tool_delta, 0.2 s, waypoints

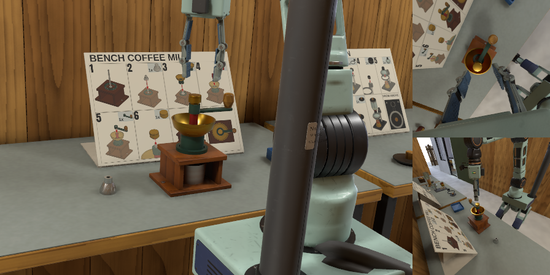R 5 229 1206, 0 100 0, 95 0 -30, 60. Base. Camera 506, 2 31 95, 100 -7 0

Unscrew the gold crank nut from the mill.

R500500504500500503500 B500500500
